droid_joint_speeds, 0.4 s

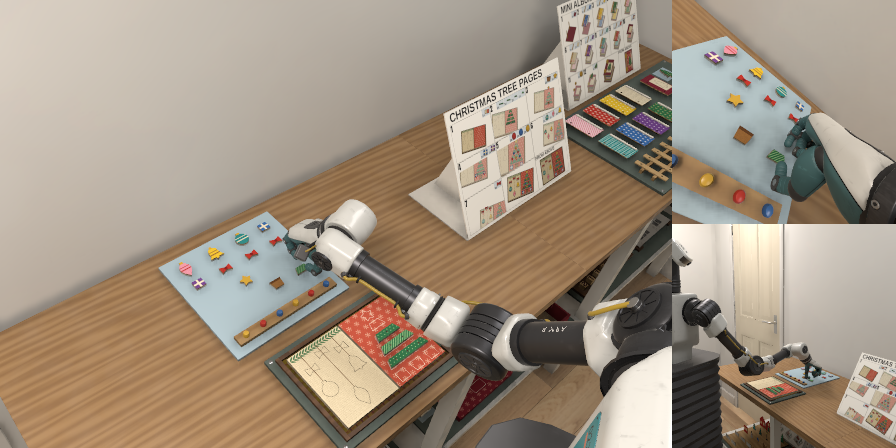R joints 29 18 70 6 -63 18, 586 -413 22, 0 0 -100, 93 -37 0, 13, tips 17 27 106, 18 66 108, 7 44 74, -10 40 66, -21 39 60. Torso joints 365. Base. Camera 230 367 1008, 25 -66 -71, -90 -43 9

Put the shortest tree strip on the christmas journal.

[-0.01, -0.02, -0.11, -0.02, 0.11, 0.00, 0.86, 0.000, 0.000, 0.000, 0.000, 0.000, 0.000, 0.000, 0.000, 0.000, 0.000, 0.000, 0.000, 0.000, 0.000, 0.000, 0.000, 0.000, 0.000, 0.000]
